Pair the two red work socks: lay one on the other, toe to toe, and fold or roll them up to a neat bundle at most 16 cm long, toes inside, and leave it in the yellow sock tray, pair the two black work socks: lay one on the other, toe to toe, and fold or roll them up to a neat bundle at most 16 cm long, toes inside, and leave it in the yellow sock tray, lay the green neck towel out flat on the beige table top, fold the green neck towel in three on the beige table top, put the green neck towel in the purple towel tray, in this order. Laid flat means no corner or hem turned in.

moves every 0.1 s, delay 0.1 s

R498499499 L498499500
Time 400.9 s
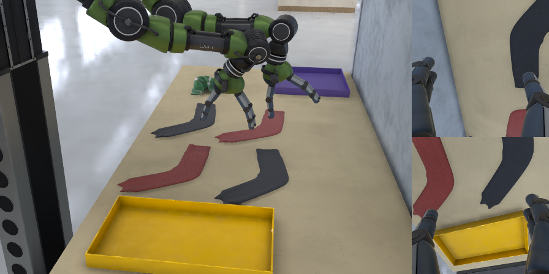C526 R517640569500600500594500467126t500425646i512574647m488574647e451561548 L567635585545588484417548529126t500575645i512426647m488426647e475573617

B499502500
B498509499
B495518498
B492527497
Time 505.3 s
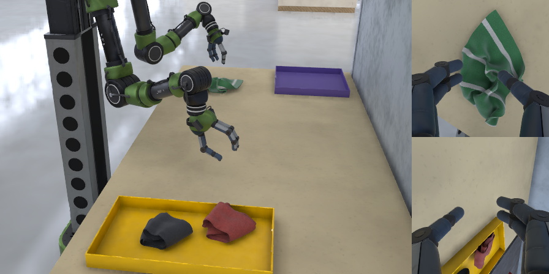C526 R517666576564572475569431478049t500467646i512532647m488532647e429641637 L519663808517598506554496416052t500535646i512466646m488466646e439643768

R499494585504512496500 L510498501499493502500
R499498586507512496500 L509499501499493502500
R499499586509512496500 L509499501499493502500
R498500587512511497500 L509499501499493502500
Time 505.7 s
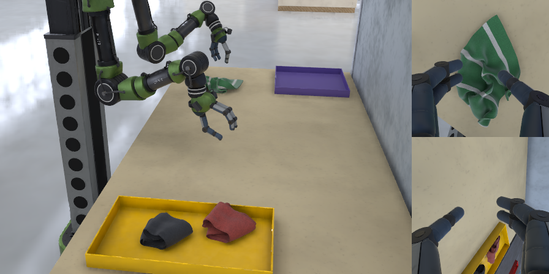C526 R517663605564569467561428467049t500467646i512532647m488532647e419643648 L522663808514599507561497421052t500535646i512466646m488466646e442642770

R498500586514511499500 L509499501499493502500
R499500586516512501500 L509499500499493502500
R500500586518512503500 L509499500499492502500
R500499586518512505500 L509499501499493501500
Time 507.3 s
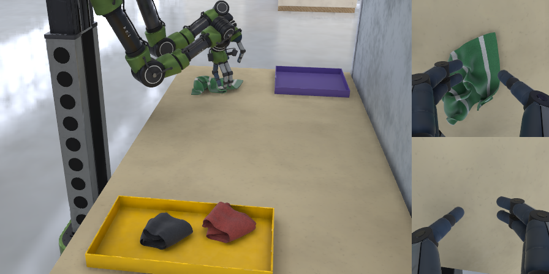C526 R520663722516598485544480412049t500467646i512532647m488532647e449634672 L536663810501600504584501446052t500535646i512466646m488466646e452639775

R500502579509512506500 L508508500500493502500
R500505575508511505500 L508515500500494501500
R500508571507510505500 L507521500499494501500
R500510568506509504500 L507524500499494501500
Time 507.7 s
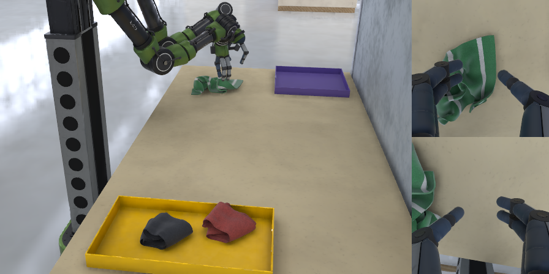C526 R521664749506600493532491406049t500467646i512532647m488532647e456626684 L539666810499600503588503453052t500535646i512466646m488466646e454639775

R500510564505509503500 L506524500499495501500
R500508554504508502500 L505521500500496501500
R500506542504506502500 L503516500500497501500
R500503524503504501500 L502510499
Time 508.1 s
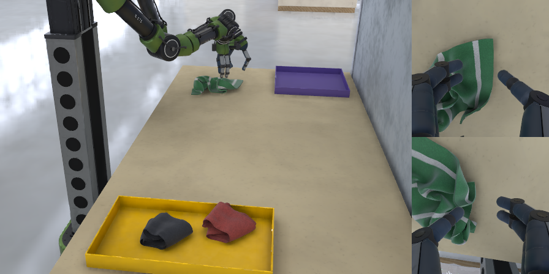C526 R521668771501600498522497403049t500467646i512532647m488532647e462616696 L541674811497600502591504458052t500535646i512466646m488466646e455639775

R500500511
hold
hold
hold
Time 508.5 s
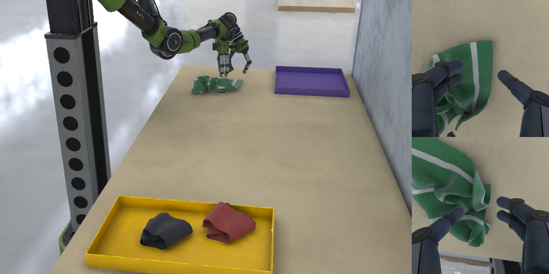C526 R521669778500600500519500402049t500467646i512532647m488532647e463613700 L542677811496600502591504460052t500535646i512466646m488466646e455639775

hold
hold
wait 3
R499508498 L500508500500501500500
R499518499 L501517501500502500500
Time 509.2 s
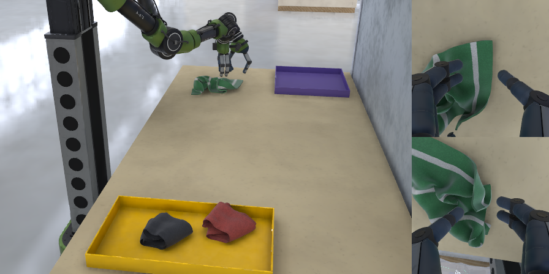C526 R522668778500600500519500402049t500467646i512532647m488532647e463613699 L542677811496600502591504460052t500535646i512466646m488466646e455639775

R499529499 L501527501500503500500
R499532499 L501531501
R499529499 L500528500
R498521499t500505500i500496500m500496500 L499522499t500496500i500504500m500504500
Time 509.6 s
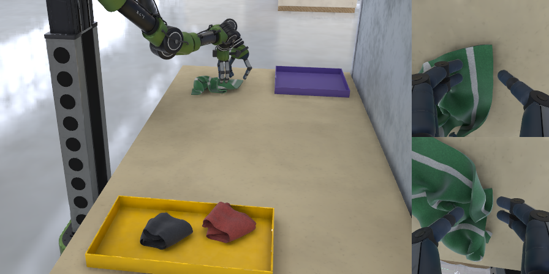C526 R522678778500600500519500402049t500467646i512532647m488532647e464612700 L543686811496600502590505457052t500535646i512466646m488466646e455639775

R498513499i500495500m500495500 L498513499t500495500i500505500m500505500
R498507499t500505500i500495500m500495500 L497507500t500495500
Rt500506500i500495500m500495500 L496502501t500495500i500505500m500505500
Rt500506500i500495500m500495500 L495502501t500495500i500505500m500505500
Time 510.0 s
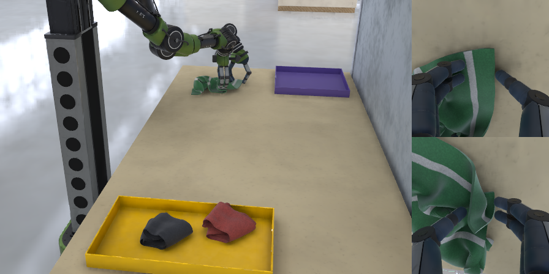C526 R522683778500600500519500402039t500471646i512528647m488528647e464611700 L543690811496600502590504457045t500531646i512470646m488470646e454639774

Rt500506500i500495500m500495500 L494502501t500495500m500505500
Rt500506500i500495500m500495500 L494502501t500495500i500505500m500505500
Rt500506500i500495500m500495500 L494502501t500495500i500504500m500505500
Rt500506500i500495500m500495500 L494502501t500495500i500504500m500504500
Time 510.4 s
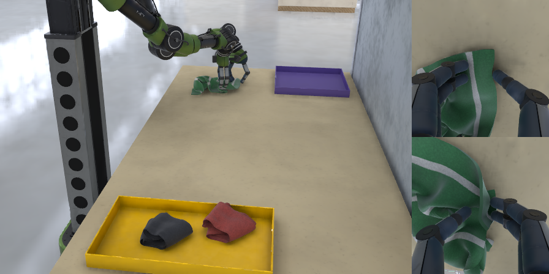C526 R522683778500600500519500402027t500479646i512522647m488522647e464611701 L541690812496600502590504457034t500527645i512475646m488475646e453639774

Rt500506500i500495500m500495500 L494502501t500495500i500504500m500504500
Rt500506500i500495500m500495500 L494502501t500495500i500504500m500504500
Rt500506500i500495500m500495500 L493502501t500495500i500504501m500504501
Rt500506500i500495500m500495500 L493502502t500495500i500503501m500504501
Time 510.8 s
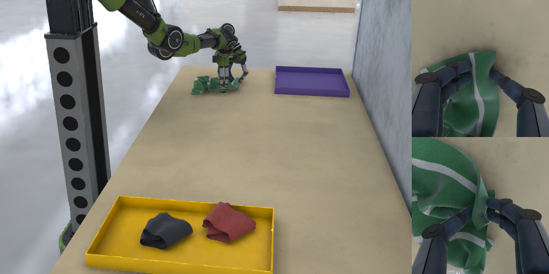C526 R522683778500600500519500402014t500486646i512516647m488517647e464611701 L540690812496600502590504457024t500521645i512480646m488480646e453639774

Rt500506500i500495500m500495500 L493502502t500495500i500503501m500503501
Rt500506500i500494500m500495500 L493502501t500495500i500504501m500504501
Rt500506500i500494500m500494500 L494502501t500495500i500503501m500504501
Rt500506500i500494500m500494500 L494502501t500495500i500503501m500503501
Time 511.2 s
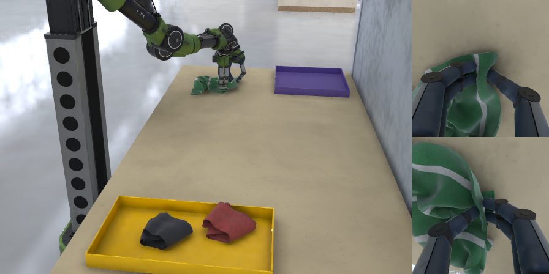C526 R522683778500600500519500402002t500492646i512511647m488511647e464611701 L538690813496600502590504457012t500516645i512487646m488487646e452640774

Rt500506499i500493499m500494499 L494503501t500495500i500504501m500504501
Rt500503499i500492499m500493499 L494503501t500495500i500503501m500504501
Ri500496498m500492499 L494503501t500494500i500504501m500504501
Lt500499499i500504500m500504500
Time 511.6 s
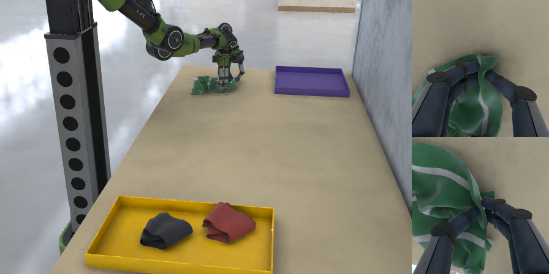C526 R522683778500600500519500402000t500492648i512509649m488509648e464611701 L537690814497600502590504457004t500513646i512491646m488492646e451640774

Rt500506498i500495498m500496498 Li500505500m500505500
Rt500514493i500488495m500490495 L496504500i500506500m500506500
Rt500522488i500482492m500484491 Lm500501500
Rt500528484i500477489m500479489 Lt500489496i500505497m500506497
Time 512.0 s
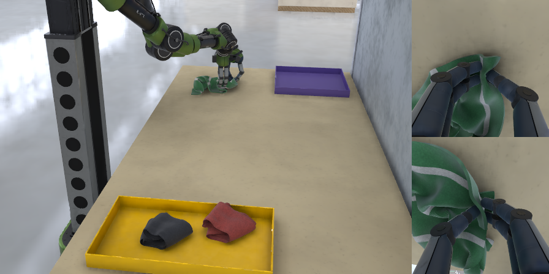C526 R521683778500600500519500402000t500493647i512509648m488508648e464611701 L536690814496600502590504457004t500516646i512495647m488495647e450640774

Rt500527484 Lt500479491i500511494m500511494
R500498499 L498502499t500473486i500516491m500517491
R499495499 L498496499
R499490499 L498488499
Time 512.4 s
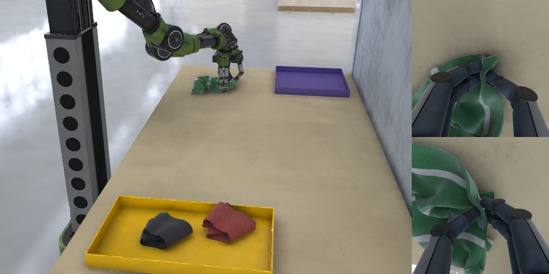C526 R522683778500600500519500402000t500494647i512508648m488507647e464611701 L536690814496600502590504457000t500513645i512496646m488496646e450640774

R499483499 L499475499t500476488
R499477499 L499465499
R498474498 L499458499
R498474498 L499458499
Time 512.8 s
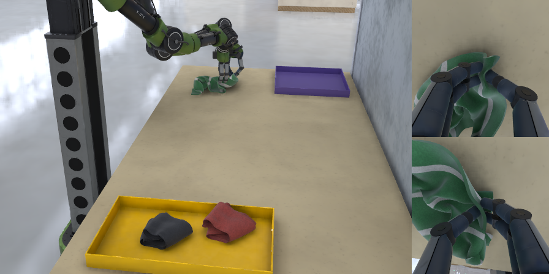C526 R522677778500600500519500402000t500494647i512508648m488507647e464612700 L536682814496600502590504457000t500512645i512496646m488496646e451640774

R499478499 L499464500
R499482499 L499472499
R499489499 L499483499
R499494499 L499491499
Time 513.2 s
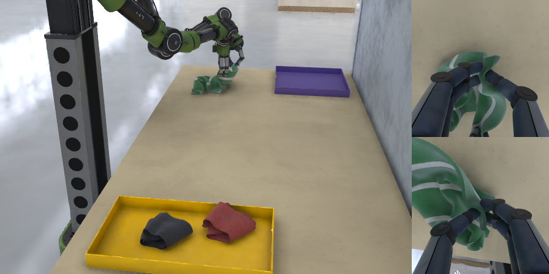C526 R522670778500600500519500402000t500494647i512508648m488507647e463613699 L536671814496600502590504457000t500512645i512496646m488496646e453639775

hold
hold
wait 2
R500492490500501497500 L498492491500504498500
R501484479500503494500 L498484482500508496500
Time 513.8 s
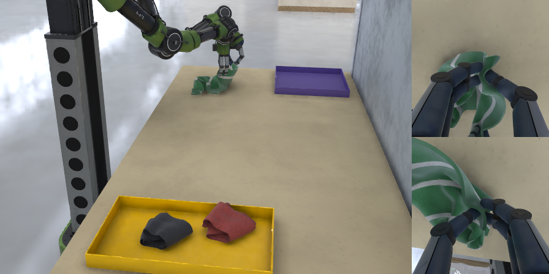C526 R522670778500600500519500402000t500494647i512508648m488507647e463613699 L536670814496600502590504457000t500512645i512496646m488496646e453639776

R502474464500505490500 L497473470501513494500
R502466453500506487500 L496465460501516493500
R503461446500507485500 L496460454501518492500
R504458443500507484500 L496458452501520491500
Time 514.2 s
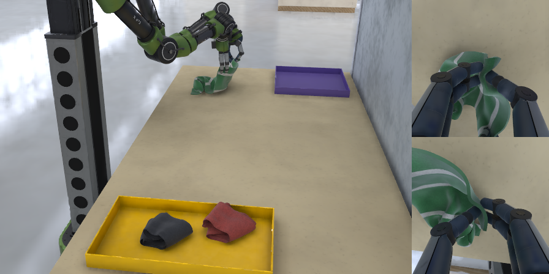C526 R523662768510600500514499401000t500494646i512508648m488507647e458621692 L536663806502600503584500446000t500512645i512496646m488496646e451640773

R505458442500507483500 L496457452500521490500
R506458442499507483500 L496457452500521491500
R506458442499508483500 L496457452500521491500
R506458442499508483500 L497457451501520491500
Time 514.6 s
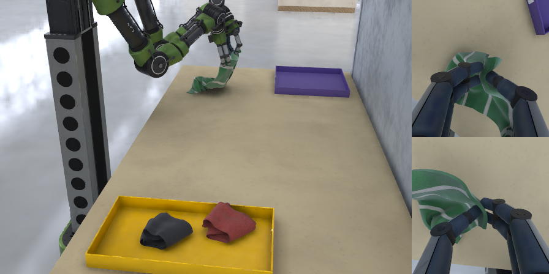C526 R524648749529596499506497400000t500494646i512508648m488507647e450631681 L534648790514599502569492428000t500512645i512496646m488496646e449641770

R507458443499506483500 L499457451500518490500
R510458444498504484500 L503457452500515490500
R515458446495501484500 L510457453498510490500
R520458448493498485500 L517457454498505489500
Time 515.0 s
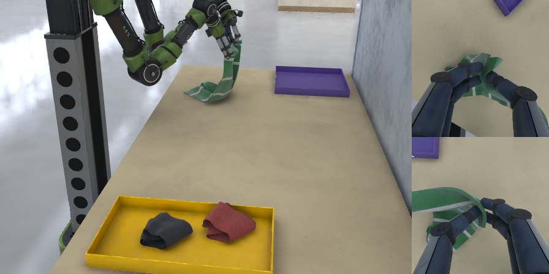C526 R527634730547588495498496400000t500494646i512508648m488507647e445635673 L534634774525597499551486415000t500512645i512496646m488496646e451640768

R524459449491495485500 L523458455497500489500
R526458449490493485500 L525458455496498488500
R526458449489493485500 L526457454496497488500
R526457449489493485500 L526457454496496488500
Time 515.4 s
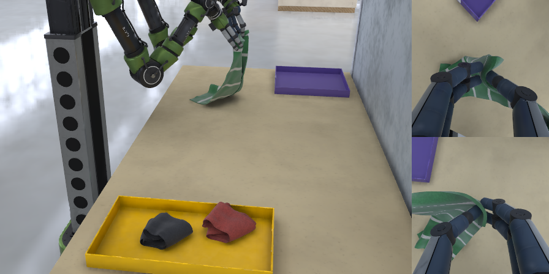C526 R535620712562578490501487401000t500494646i512508648m488507647e447635670 L541620758537593495546477414000t500512645i512496646m488496645e459638766

R526458449489493485500 L527457455496496488500
R526458450490493486500 L527457455496496487500
R526458450490493486500 L527457456496496487500
R527459449490493485500 L527457456497496487500
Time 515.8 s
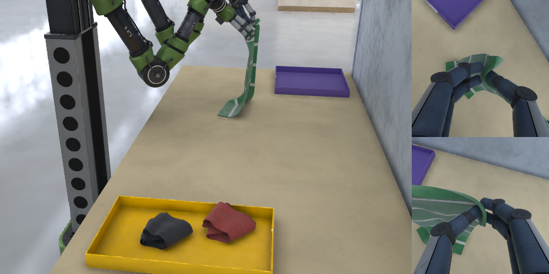C526 R544605695575565487506474404000t500494646i512508648m488506647e454633666 L550605743549587493546467417000t500512645i512496646m488496645e468635760

R527459449489493485500 L528458457497496488500
R529460450489493486500 L530459457497496488500
R535464455488493488500 L535464462496496488500
R543470461487493491500 L543470467496496489500
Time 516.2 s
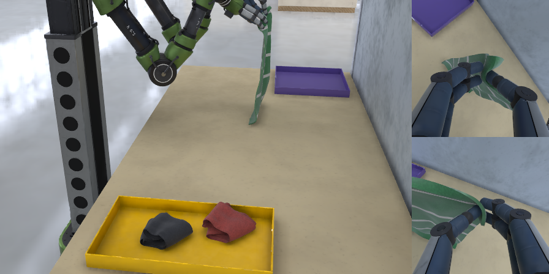C526 R553591678586550487510461409000t500494646i512508648m488506647e462629660 L560591727561579492544458421000t500512645i512496646m488496645e477630752

R552478468486493494500 L552478474496497490500
R560483474484493497500 L560483479497497491500
R565487477483493499500 L564487482497497492500
R566488479483494499500 L566489484497497492500
